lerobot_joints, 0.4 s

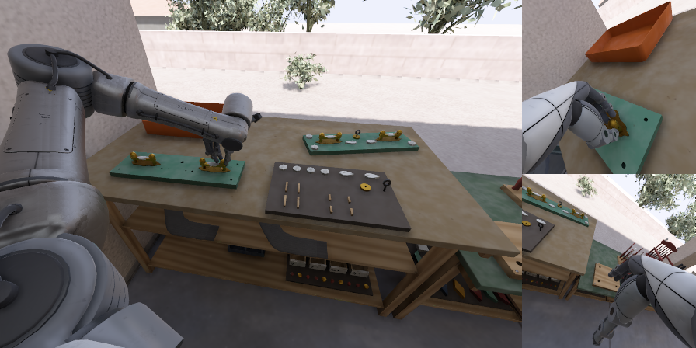R joints 16 136 -14 127 109 -36 35, 501 -451 254, 0 0 -100, 100 0 0, 104, tips 9 -10 133, 25 112 135, 7 113 135, -11 113 131. L joints 91 81 -102 121 69 -94 139, 581 453 67, 0 0 -100, -16 -99 0, 22, tips 15 -32 134, 26 -70 136, 6 -70 136, -11 -44 71. Torso joints 572. Base. Head 29 39. Camera 129 42 482, 68 38 -63, 49 -87 0
{"right_j1.pos": 15.7, "right_j2.pos": 136.4, "right_j3.pos": -14.0, "right_j4.pos": 127.1, "right_j5.pos": 109.5, "right_j6.pos": -36.2, "right_j7.pos": 35.5, "right_grip.pos": 100, "right_thumb_x.pos": 8.8, "right_thumb_y.pos": -10.0, "right_thumb_z.pos": 133.1, "right_index_x.pos": 24.9, "right_index_y.pos": 112.2, "right_index_z.pos": 134.9, "right_middle_x.pos": 6.5, "right_middle_y.pos": 112.7, "right_middle_z.pos": 135.3, "right_ring_x.pos": -11.4, "right_ring_y.pos": 113.1, "right_ring_z.pos": 131.3, "left_j1.pos": 91.0, "left_j2.pos": 81.4, "left_j3.pos": -101.6, "left_j4.pos": 120.7, "left_j5.pos": 69.3, "left_j6.pos": -93.9, "left_j7.pos": 139.3, "left_grip.pos": 21, "left_thumb_x.pos": 15.5, "left_thumb_y.pos": -31.6, "left_thumb_z.pos": 133.7, "left_index_x.pos": 25.8, "left_index_y.pos": -70.0, "left_index_z.pos": 135.6, "left_middle_x.pos": 6.3, "left_middle_y.pos": -69.9, "left_middle_z.pos": 135.8, "left_ring_x.pos": -10.7, "left_ring_y.pos": -43.7, "left_ring_z.pos": 71.1, "t1.pos": 572.1, "forward.pos": 0.0, "left.pos": 0.0, "turn_left.pos": 0.0, "pan.pos": 29.4, "tilt.pos": 38.6}

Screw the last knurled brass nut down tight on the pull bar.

{"right_j1.pos": 15.6, "right_j2.pos": 136.4, "right_j3.pos": -14.0, "right_j4.pos": 127.0, "right_j5.pos": 109.5, "right_j6.pos": -36.2, "right_j7.pos": 35.5, "right_grip.pos": 100, "right_thumb_x.pos": 8.8, "right_thumb_y.pos": -9.9, "right_thumb_z.pos": 133.1, "right_index_x.pos": 24.9, "right_index_y.pos": 112.2, "right_index_z.pos": 134.9, "right_middle_x.pos": 6.5, "right_middle_y.pos": 112.7, "right_middle_z.pos": 135.4, "right_ring_x.pos": -11.4, "right_ring_y.pos": 113.1, "right_ring_z.pos": 131.4, "left_j1.pos": 91.0, "left_j2.pos": 81.4, "left_j3.pos": -101.6, "left_j4.pos": 120.7, "left_j5.pos": 69.3, "left_j6.pos": -93.9, "left_j7.pos": 139.1, "left_grip.pos": 12, "left_thumb_x.pos": 16.4, "left_thumb_y.pos": -35.3, "left_thumb_z.pos": 135.0, "left_index_x.pos": 25.8, "left_index_y.pos": -63.6, "left_index_z.pos": 135.6, "left_middle_x.pos": 7.3, "left_middle_y.pos": -63.4, "left_middle_z.pos": 135.8, "left_ring_x.pos": -10.7, "left_ring_y.pos": -43.7, "left_ring_z.pos": 71.2, "t1.pos": 572.0, "forward.pos": 0.0, "left.pos": 0.0, "turn_left.pos": 0.0, "pan.pos": 29.3, "tilt.pos": 38.7}
